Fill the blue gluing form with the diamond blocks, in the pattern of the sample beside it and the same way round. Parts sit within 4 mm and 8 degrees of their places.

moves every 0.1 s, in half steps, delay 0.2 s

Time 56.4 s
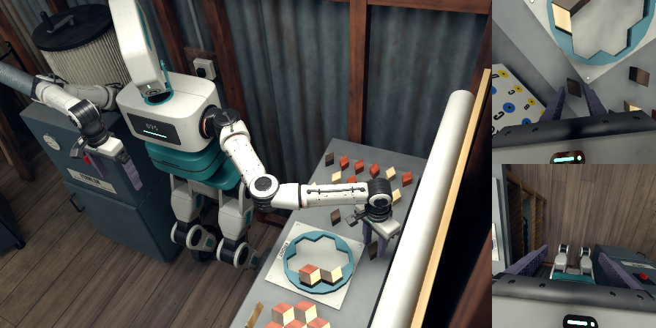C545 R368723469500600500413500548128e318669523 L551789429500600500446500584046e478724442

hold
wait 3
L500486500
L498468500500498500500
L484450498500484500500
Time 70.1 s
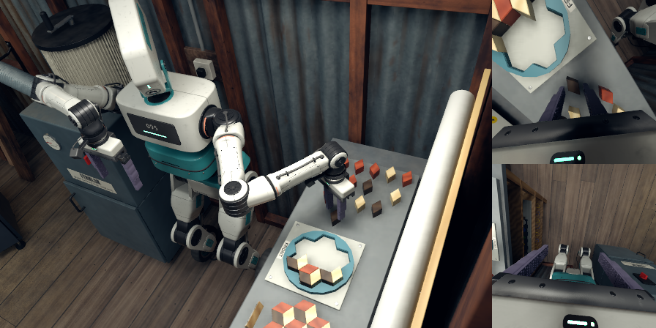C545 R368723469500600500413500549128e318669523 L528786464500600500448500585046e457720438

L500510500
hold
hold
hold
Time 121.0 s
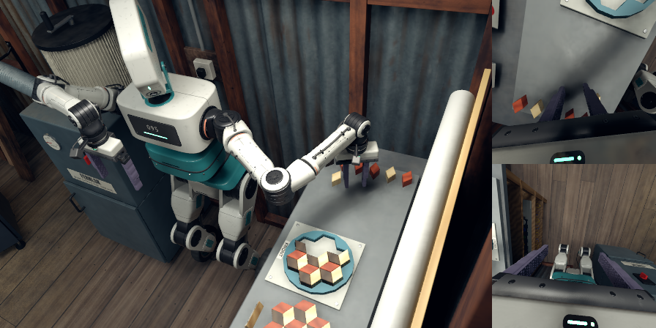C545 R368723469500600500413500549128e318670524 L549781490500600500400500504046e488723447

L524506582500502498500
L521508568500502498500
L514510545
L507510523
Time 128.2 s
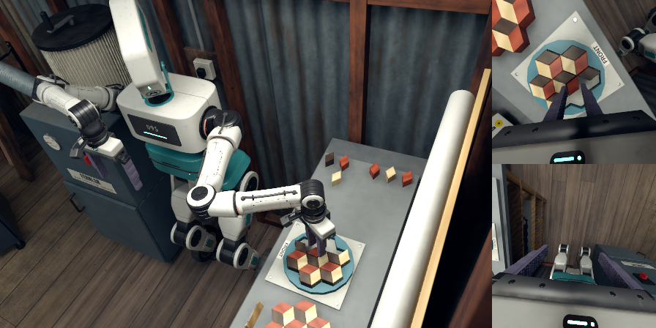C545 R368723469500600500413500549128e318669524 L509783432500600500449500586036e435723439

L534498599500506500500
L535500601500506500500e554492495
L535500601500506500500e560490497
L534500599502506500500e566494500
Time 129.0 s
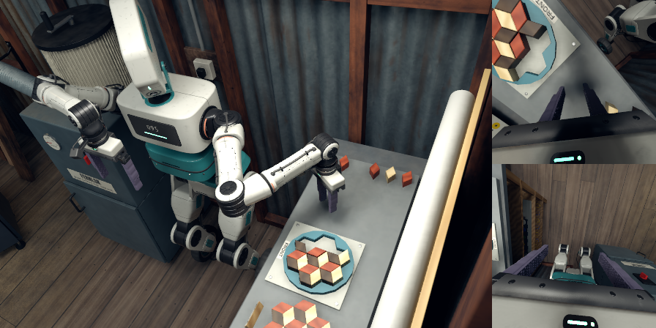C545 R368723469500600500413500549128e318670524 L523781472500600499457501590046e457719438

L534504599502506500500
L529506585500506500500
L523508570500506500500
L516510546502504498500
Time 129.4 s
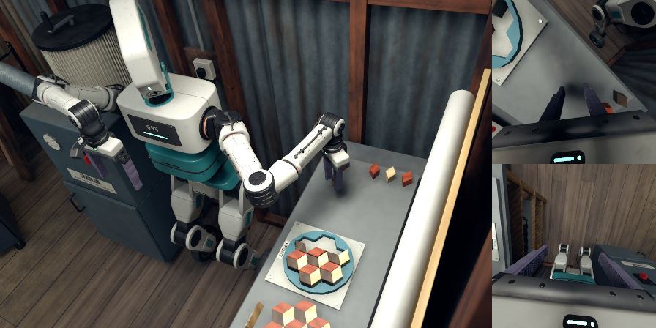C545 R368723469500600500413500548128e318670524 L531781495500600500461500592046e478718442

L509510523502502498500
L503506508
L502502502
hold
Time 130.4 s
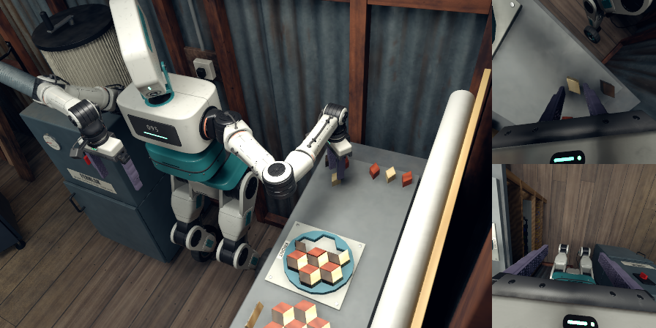C545 R368723469500600500413500549128e318670524 L535784506500600500464500593046e488718447

L500516500
L500508500
hold
hold
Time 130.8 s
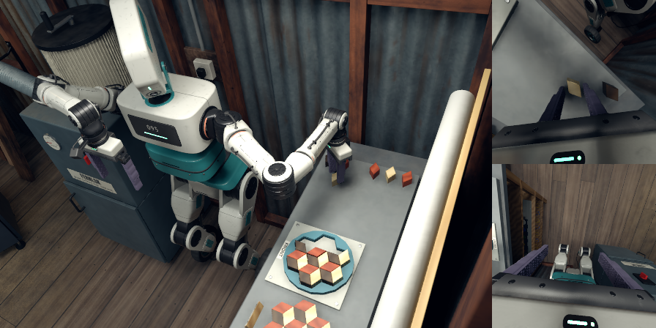C545 R368723469500600500413500548128e318670524 L535788506500600500464500593046e488718447

L500500500500500500475
hold
L500502500
hold
hold
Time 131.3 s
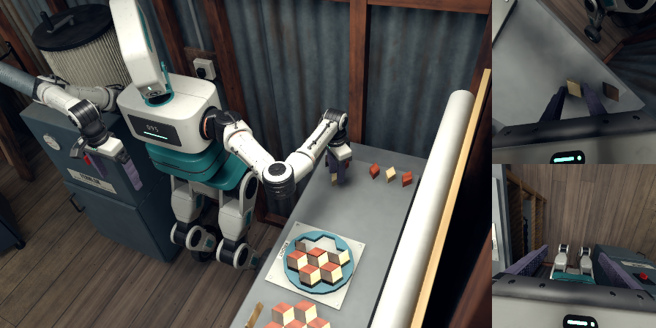C545 R368723469500600500413500549128e318670524 L535789506500600500464500593036e488718447

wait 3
L500486500
L498468498
L494450485
L486442467500498500500
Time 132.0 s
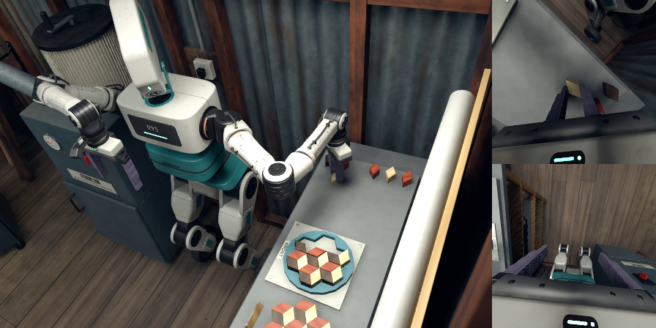C545 R368723469500600500413500549128e318670524 L535788506500600500464500593030e488718447

L474454439500496502500e442504471
L463474414500494502500e419512466
L457490400500492500500e403512468
L455498399498492500500e396502473
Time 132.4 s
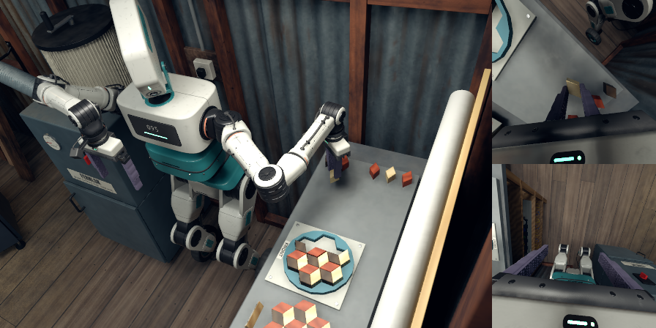C545 R368723469500600500413500548128e318670524 L532777498500600500463500593030e480718443

L455500399498494500500e397478485
L457500400498494502500e404476492
L457500398498494500500
L457500398500494500500
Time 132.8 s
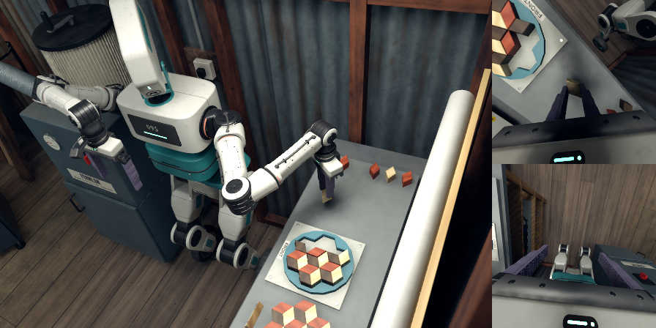C545 R368723469500600500413500549128e318669524 L522775476500600500458500591030e457718438

L457500398500494500500
L458500402498492500500
L463502416498492500500
L471504431498494502500
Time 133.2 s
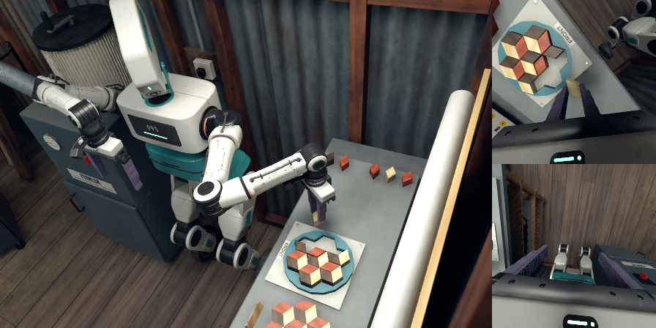C545 R368723469500600500413500549128e318670524 L512775453500600501454499589030e439719438

L480506454498496502500
L489508473498496500500
hold
hold
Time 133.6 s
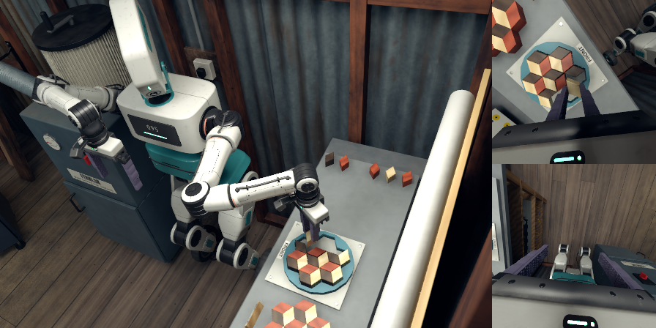C545 R368723469500600500413500548128e318670524 L505776438500600501449499586030e431720440

L500500500
hold
hold
L502510502
L502520502
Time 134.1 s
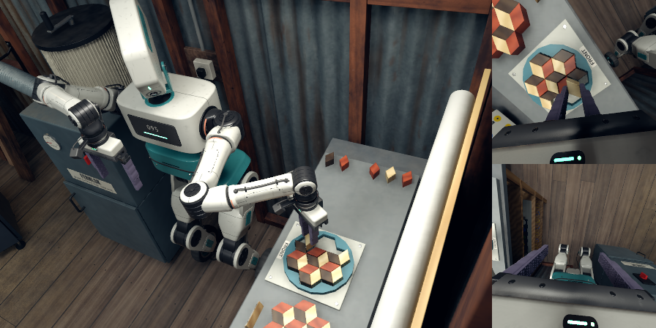C545 R368723469500600500413500549128e318670524 L505777437500600500448500586030e430720440

L500526498
L497526492
L497524494
L498520498
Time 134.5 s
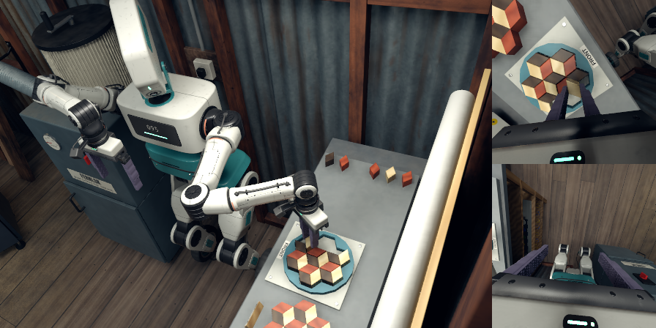C545 R368723469500600500413500549128e318670524 L505781436500600500448500586030e430722440

L500512500
L500506500500500500510
L500502500500500500506
hold
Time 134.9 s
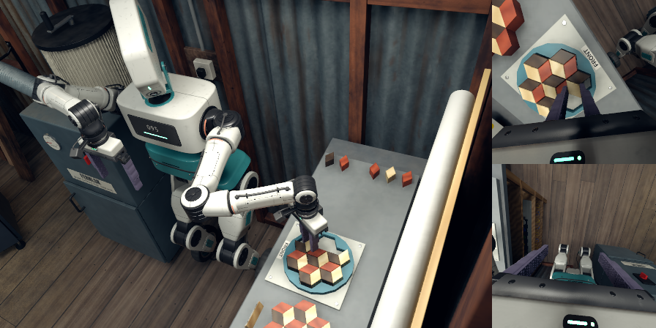C545 R368723469500600500413500549128e318670524 L504785436500600500449500586030e430725440

L500500500
hold
hold
hold
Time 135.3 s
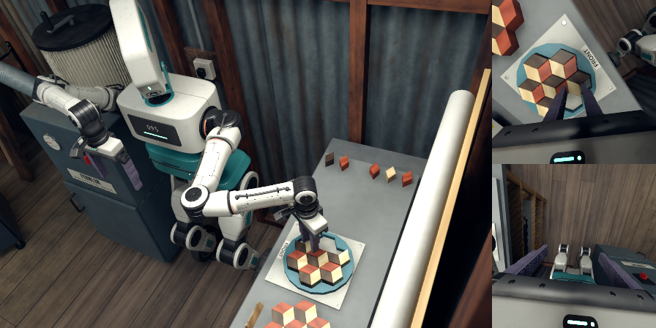C545 R368723469500600500413500549128e318670524 L504785436500600500449500586036e430725440

hold
L503488510500502500510
L507478525
L515478553500502500500
L521486574500504500500
L525494588500506500500
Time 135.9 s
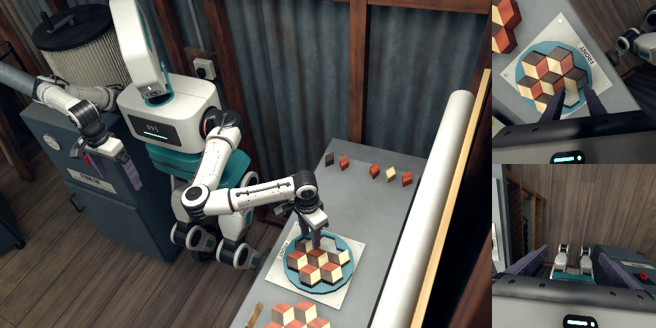C545 R368723469500600500413500549128e318670524 L505782440500600500450500586046e430724440

L528498593
L528500593502504500500
L528500593502506500500
L528500593
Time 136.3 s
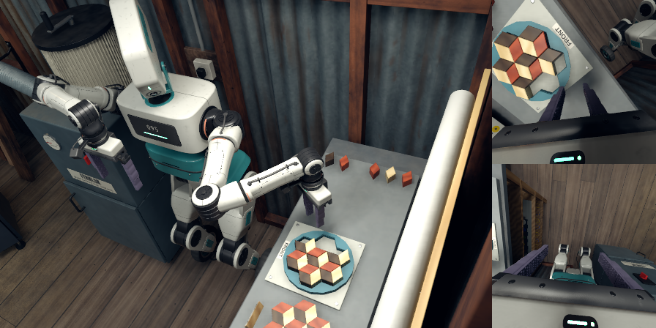C545 R368723469500600500413500548128e318670524 L511781459500600499452501588046e438722438

L528500595502504500500
L528500593502506500500
L528500593
L528500593502504500500
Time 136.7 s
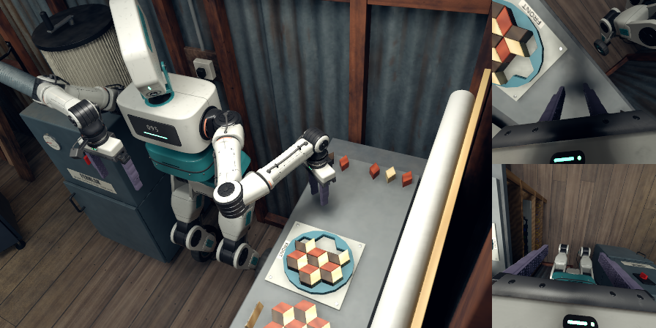C545 R368723469500600500413500549128e318670524 L518781480500600500456500590046e454721437

L528500593500506500500
L528500593500506500500
L528500595502504500500
L526502594502504500500
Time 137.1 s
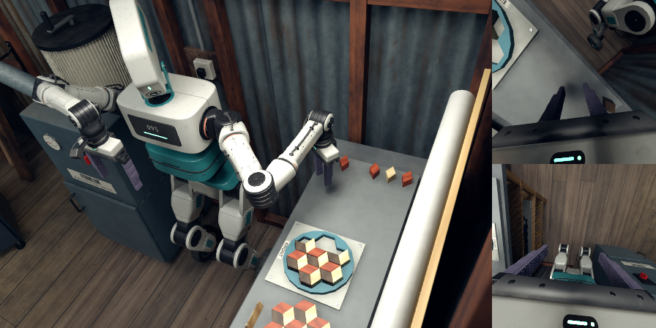C545 R368723469500600500413500549128e318670524 L524781501500600499459501591046e475718441

L525502592502506500500
L524504584
L521508570502504498500
L514510545502504498500
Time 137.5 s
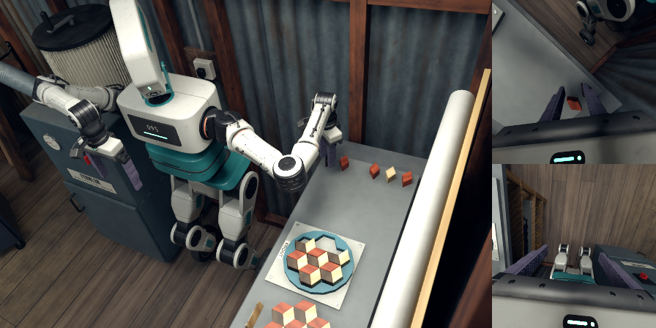C545 R368723469500600500413500549128e318670524 L530781521499600500463500593046e496718452

L507510523
L503508510
L502502502500500500500
hold
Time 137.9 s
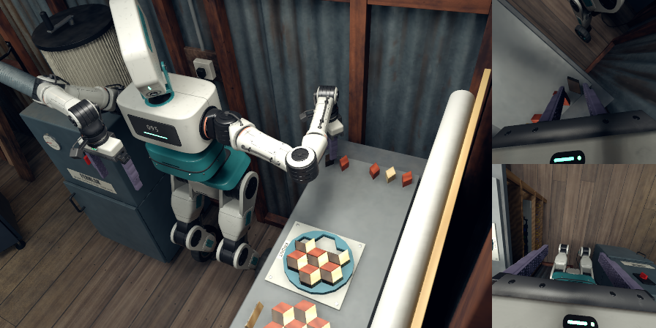C545 R368723469500600500413500549128e318670524 L532784530500600500464500593046e505719460

L500500500
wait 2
L500514498
L500526498
L500524498
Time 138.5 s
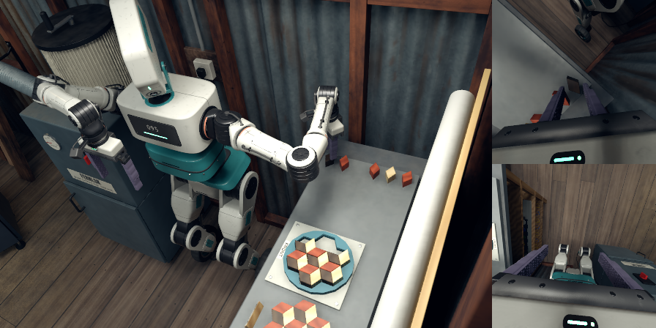C545 R368723469500600500413500549128e318670524 L533784530500600500465500594046e505719460

L500514500
L500508500
hold
L500500500
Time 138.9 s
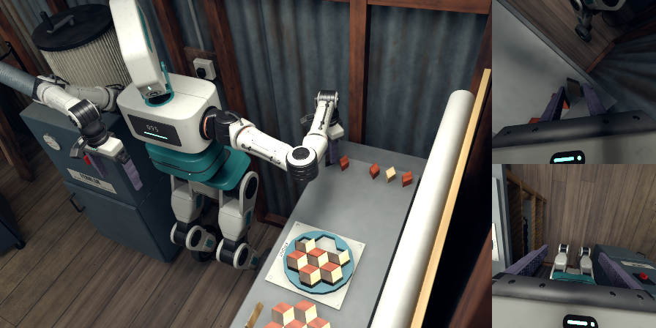C545 R368723469500600500413500548128e318670524 L533788530500600500465500594046e505719460

L500500500500500500475
hold
hold
hold
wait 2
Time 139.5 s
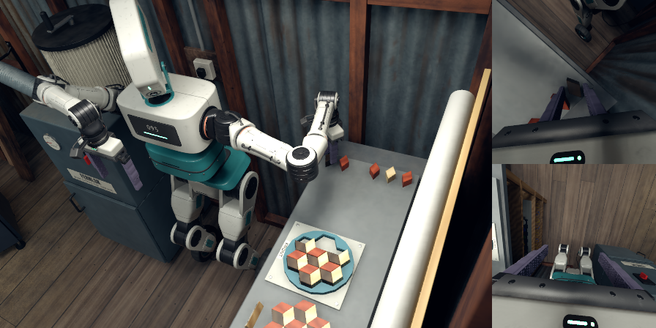C545 R368723469500600500413500549128e318670524 L533789530500600500465500594036e505719460

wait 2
L498486500
L498468498
L498450484500494500500
L494442465500486500500
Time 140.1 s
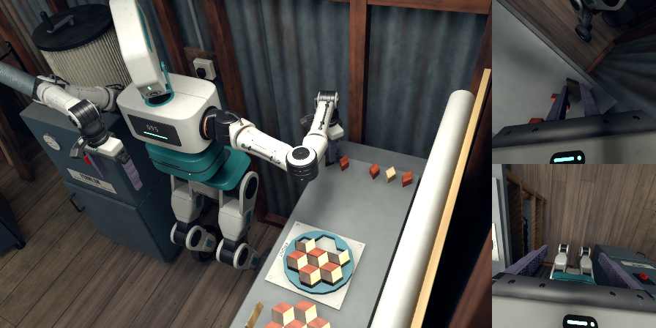C545 R368723469500600500413500549128e318670524 L532788530500600500465500594030e505719460

L486456435500476500500e450504456
L481474410500468500500e426506443
L479490398500466502500
L479498398498464502500
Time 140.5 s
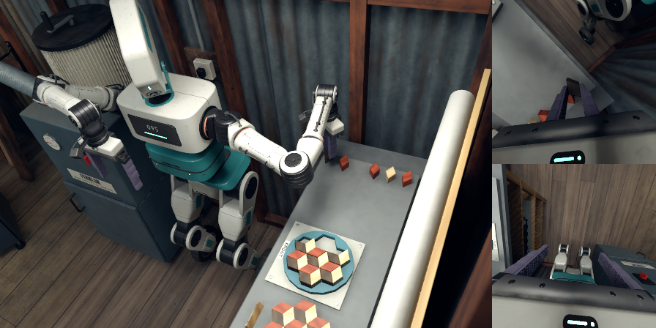C545 R368723469500600500413500549128e318670524 L531777522501600500455500589030e499719454

L480500400498464500500
L479500398498464500500e403484464
L479500396498464500500e404482472
L479500398498464498500e409500479
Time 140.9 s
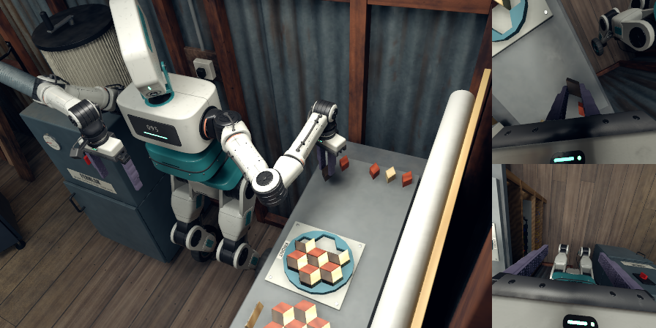C545 R368723469500600500413500548128e318670524 L526775500500600501433499574030e478720442

L480500400500462500500e418508486
L479500398498462500500e423486493
L479500398498464500500e431482498
L479500398498464500500e437498500
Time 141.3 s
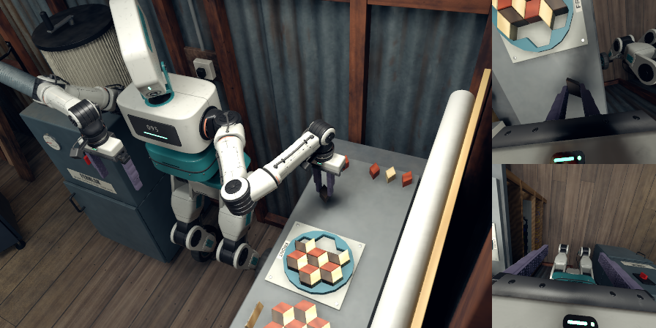C545 R368723469500600500413500548128e318670524 L521776477500600501415500553030e457719438

L479500398498462500500
L480500400498462500500
L483502411498464500500
L485506427498466500500
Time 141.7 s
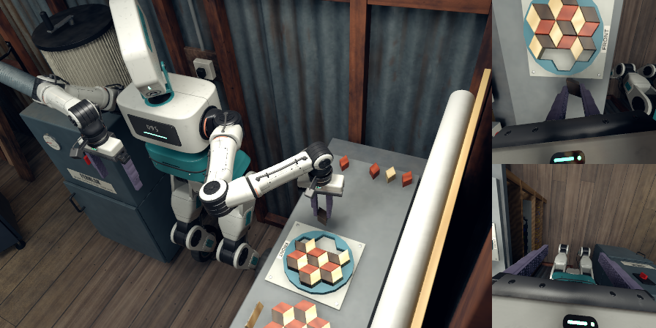C545 R368723469500600500413500549128e318669524 L516776454500600501404500527030e444718438

L490508451498472500500
L495506472498480498500
hold
L500500498500498500500
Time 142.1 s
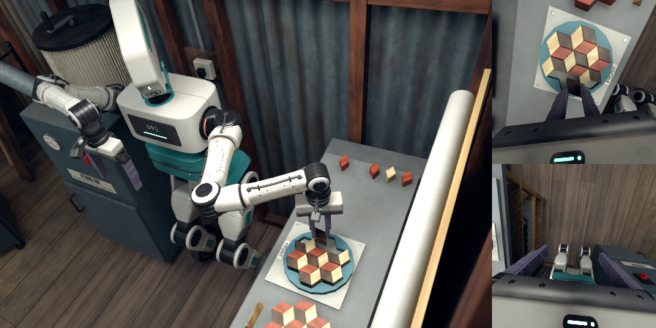C545 R368723469500600500413500549128e318669524 L513777438500600500400500503030e439720438

hold
hold
hold
L500504502
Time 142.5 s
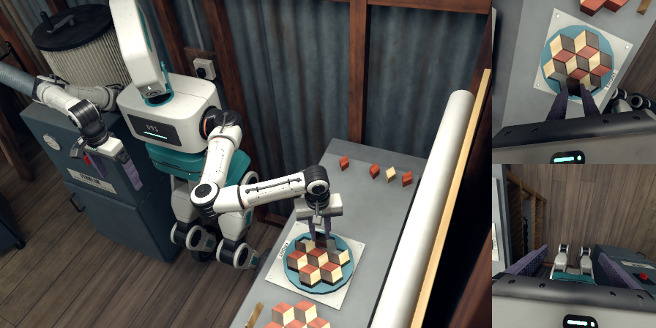C545 R368723469500600500413500549128e318669524 L512777437500600500400500498030e438720438

L502508504
L502512502
L500516500
L498520498
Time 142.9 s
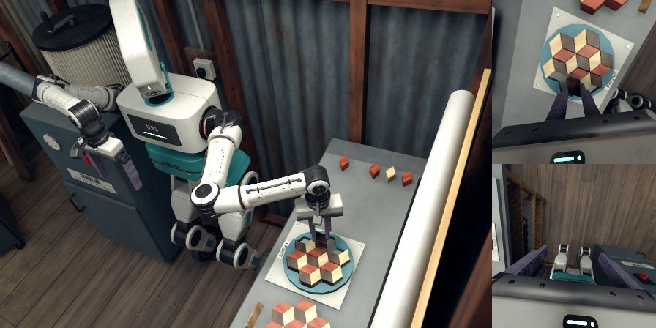C545 R368723469500600500413500549128e318669524 L513778437500600500400500499030e438721438

L496524497
L496522497
L498518498
L500512500
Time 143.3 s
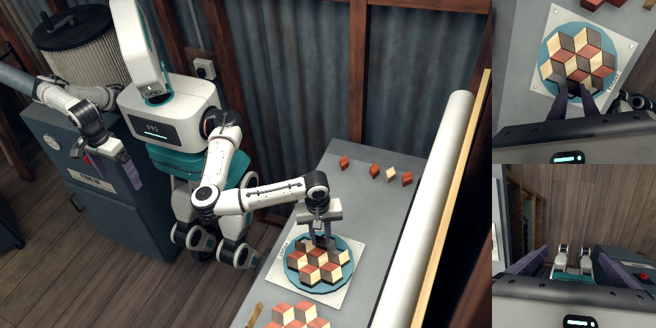C545 R368723469500600500413500549128e318669524 L512783436500600500400500499030e437723438

L502508500500500500510
L500504500500500500506
L500500500
hold
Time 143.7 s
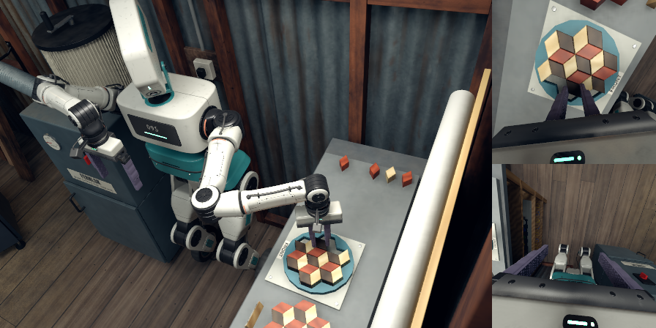C545 R368723469500600500413500549128e318669524 L512785436500600500400500499030e437725438

hold
hold
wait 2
L503488510500500500510
L509478523
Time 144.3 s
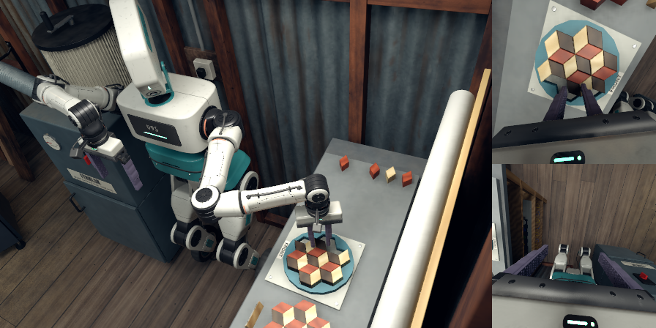C545 R368723469500600500413500549128e318669524 L512785436500600500400500499036e437725438

L518480550500498500500
L527486575
L533494589500496500500
L536498596
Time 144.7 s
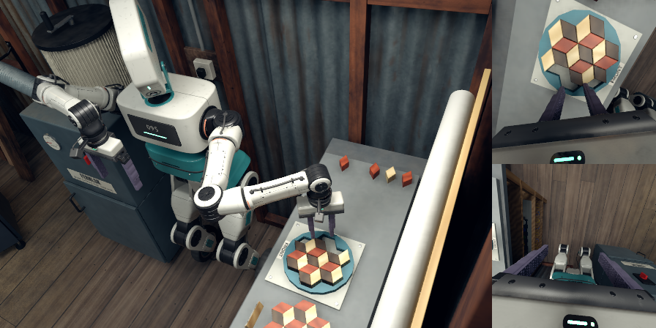C545 R368723469500600500413500549128e318669524 L515782444500600500400500498046e440723438

L537500600
L537500600500498500500
L536500598502496500500
L536500598502496500500
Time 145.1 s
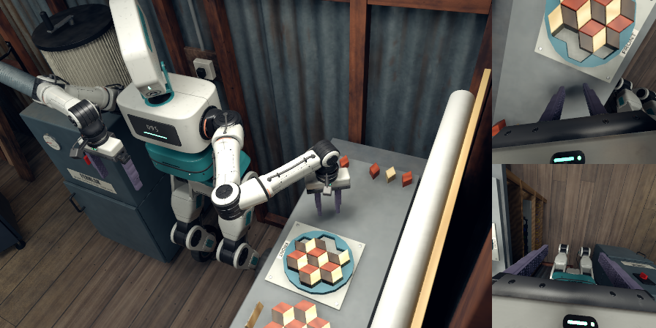C545 R368723469500600500413500549128e318670524 L523781466500600499400500496046e452722437

L536500598
L537500600502498500500
L537500600502496500500
L536500598
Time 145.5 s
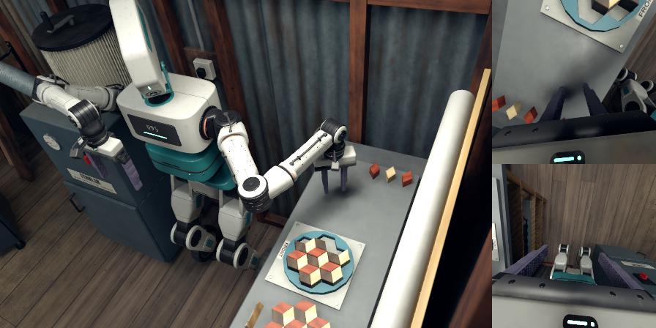C545 R368723469500600500413500549128e318670524 L531781487500600500400500494046e471721440

L536500598500498500500
L534502597
L531506585502498498500
L525508569502496498500
